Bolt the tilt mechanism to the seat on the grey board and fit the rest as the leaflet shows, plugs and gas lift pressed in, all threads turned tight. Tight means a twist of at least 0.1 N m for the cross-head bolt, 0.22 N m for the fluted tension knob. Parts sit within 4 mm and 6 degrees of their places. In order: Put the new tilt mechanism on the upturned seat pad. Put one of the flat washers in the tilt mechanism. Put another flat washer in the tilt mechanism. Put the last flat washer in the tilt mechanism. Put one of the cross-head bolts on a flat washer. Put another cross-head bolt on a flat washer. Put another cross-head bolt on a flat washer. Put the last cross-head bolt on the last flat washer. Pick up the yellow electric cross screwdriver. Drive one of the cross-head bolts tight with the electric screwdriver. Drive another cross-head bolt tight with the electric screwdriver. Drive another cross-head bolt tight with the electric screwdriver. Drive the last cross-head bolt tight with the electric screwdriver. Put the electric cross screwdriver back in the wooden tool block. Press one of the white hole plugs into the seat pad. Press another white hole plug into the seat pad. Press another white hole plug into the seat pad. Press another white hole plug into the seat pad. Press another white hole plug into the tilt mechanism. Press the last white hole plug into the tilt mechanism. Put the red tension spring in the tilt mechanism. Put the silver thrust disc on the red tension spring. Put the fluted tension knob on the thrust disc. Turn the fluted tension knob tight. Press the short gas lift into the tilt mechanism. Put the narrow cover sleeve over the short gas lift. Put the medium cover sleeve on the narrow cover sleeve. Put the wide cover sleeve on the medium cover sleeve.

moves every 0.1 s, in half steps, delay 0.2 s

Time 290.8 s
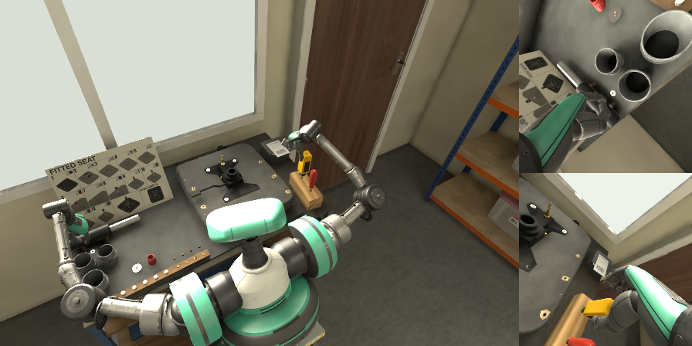C544 R544722510513599506462500592062t515509624i521585626m504586625r488586622l472587610e605720445 L325759424432574497434438458000t533422595i529391621m505460564r490462559l478463555e380724348

L501524498
L501510498
hold
L500500500
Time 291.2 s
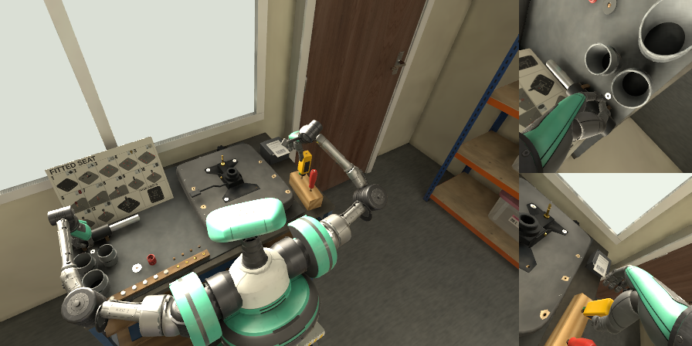C544 R544722510513599506462500592062t515509624i521585626m504586625r488586622l472587610e605720445 L325766424432574496434438458000t532422595i529390621m505460564r490462559l478463555e380726347

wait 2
L501502498
L501504498
L501508498
L500510500
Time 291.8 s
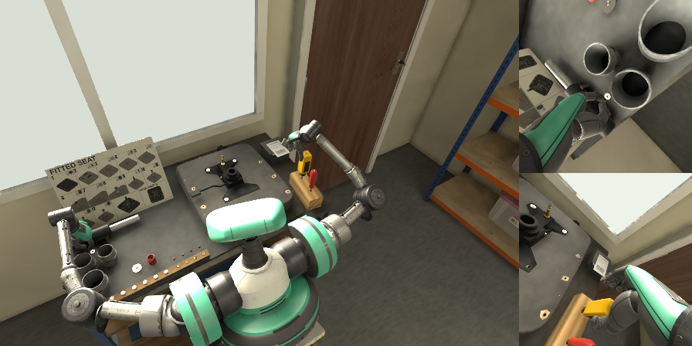C544 R544722510513599506462500592062t515509624i521585626m504586625r488586622l472587610e605720445 L325767424433574497434438458000t532422595i529390621m505460564r490462559l478463555e380726347

L500510500
L500510500
L500510500
L500510500
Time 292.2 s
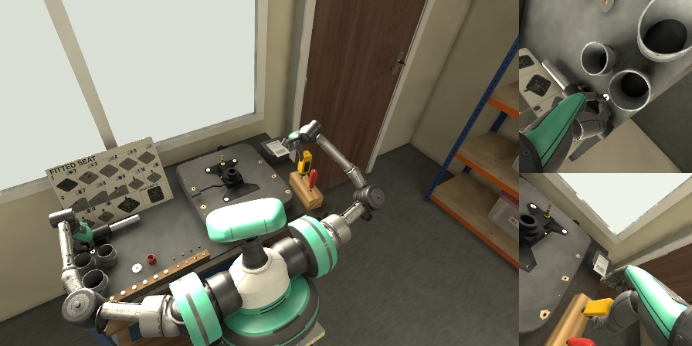C544 R544722510513599506462500592062t515509624i521585626m504586625r488586622l472587610e605720445 L325769424433574497434438458000t532422595i529390621m505460564r490462559l478463555e380727347

hold
L500498500
hold
Li500499500
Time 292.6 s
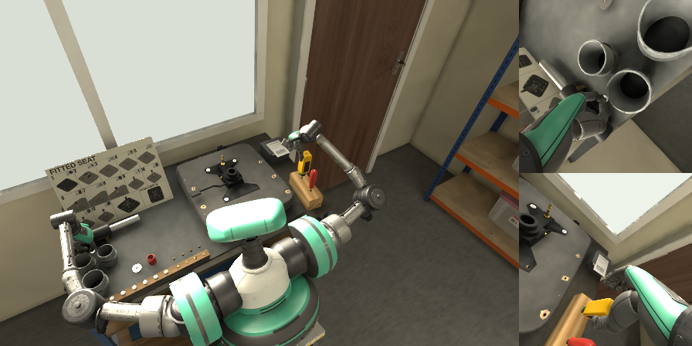C544 R544722510513599506462500592062t515509624i521585626m504586625r488586622l472587610e605720445 L325770424433574497434438457000t532422595i529391621m505460564r490462559l478463555e380728347

L501500498
hold
hold
hold
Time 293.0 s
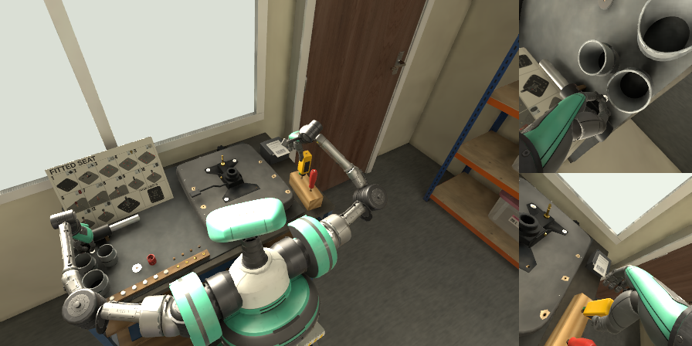C544 R544722510513599506462500592062t515509624i521585626m504586625r488586622l472587610e605720445 L325770424433574497434438457000t532422595i528390621m505460564r490462559l478463555e380728347

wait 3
L500502500
L502502501
L507500504i501499500
L511500506
L515502506
L517502507i501498499
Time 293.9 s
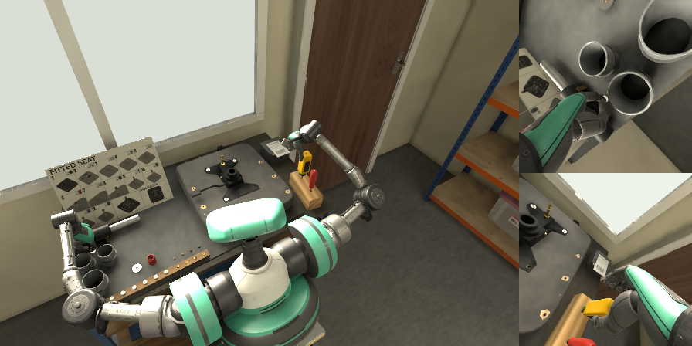C544 R544722510513599506462500592062t515509624i521585626m504586625r488586622l472587610e605720445 L327770425433574497434438457000t532422595i529391622m505460564r490462559l478463555e380728347

L520500509
L521500512
L519502511
L513502505i500497498
